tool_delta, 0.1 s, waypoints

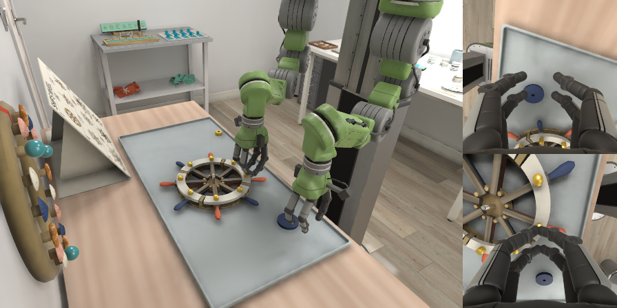R 70 559 799, 0 100 0, 87 0 50, 0, tips 19 -8 148, 18 4 146, -18 7 146, -18 -5 146. L 198 557 593, 0 100 0, -71 0 -70, 42, tips 19 29 147, 18 -29 147, -18 -29 147, -18 29 147. Base. Camera 630, 1 54 84, 100 -3 0

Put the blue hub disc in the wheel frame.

R498500501500500501500t500506497i500497499m500496498r500504498 L502501501501499501499t500500500i500500500m500500500r500500500 B501476500
